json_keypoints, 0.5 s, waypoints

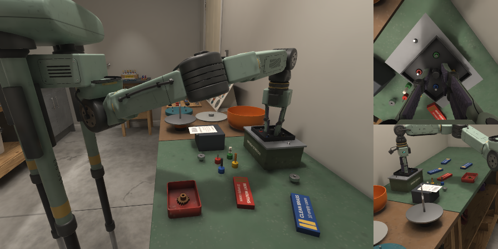R 811 14 117, 0 0 -100, 71 -70 0, 25. Base. Camera 431 -610 382, 9 93 -35, 99 -10 -2
{"arm": {"points": [811.7, 13.4, 237.0, 795.5, 29.5, 117.0, 827.5, -2.1, 116.9]}, "base": [0.0, 0.0, 0.000]}

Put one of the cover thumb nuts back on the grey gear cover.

{"arm": {"points": [810.9, 9.2, 257.1, 793.4, 27.1, 137.1, 829.0, -8.1, 137.1]}, "base": [-0.2, -0.1, 0.001]}
